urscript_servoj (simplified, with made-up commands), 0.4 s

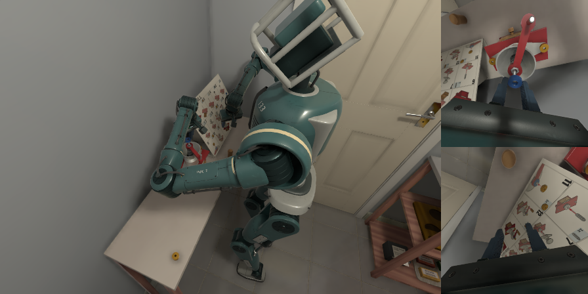R joints 88 55 -115 137 54 -89 -42, 334 -251 153, 24 -28 -93, 77 64 0, 46. L joints 65 17 -68 105 58 -99 47, 442 -1 221, 22 -13 -97, 49 87 0, 27. Torso joints 460. Base. Camera 44 593 839, 26 -67 -69, -93 -37 0
right: servoj([1.5393, 0.9663, -2.0133, 2.3936, 0.9349, -1.5494, -0.7390])
right: rq_move(148)
left: servoj([1.1364, 0.3044, -1.1922, 1.8303, 1.0208, -1.7209, 0.8270])
left: rq_move(192)
set_torso([0.460])
set_base([0.000, 0.000, 0.0000])

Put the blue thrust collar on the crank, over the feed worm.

left: servoj([1.1345, 0.2984, -1.1963, 1.8265, 1.0174, -1.7184, 0.8242])
left: rq_move(205)
